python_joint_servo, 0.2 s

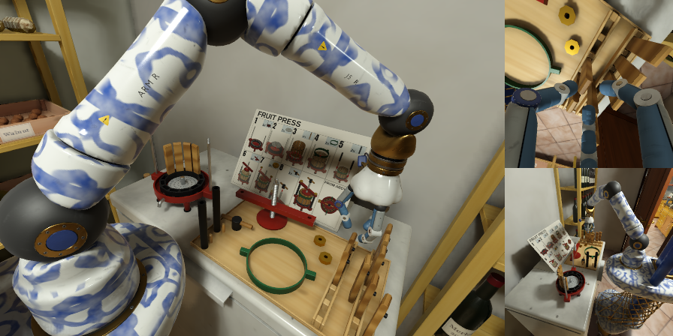R joints 16 38 -34 89 24 61 34, 457 -320 164, 1 0 -100, 0 -100 0, 31, tips 0 -24 147, 20 12 147, -20 12 147. Torso joints 585. Base. Camera 9 -330 514, 72 48 -50, 58 -81 5
arm.servo_j([0.271, 0.656, -0.600, 1.551, 0.412, 1.059, 0.592])
arm.gripper.move(0.031)
arm.move_thumb(0.000, -0.024, 0.147)
arm.move_index(0.020, 0.012, 0.147)
arm.move_middle(-0.020, 0.012, 0.147)
torso.move(0.585)
base.move(0.000, 0.000, 0.000)

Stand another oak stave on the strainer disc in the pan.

arm.servo_j([0.275, 0.669, -0.592, 1.565, 0.421, 1.034, 0.584])
arm.move_thumb(0.000, -0.023, 0.147)
arm.move_index(0.020, 0.011, 0.147)
arm.move_middle(-0.019, 0.011, 0.147)
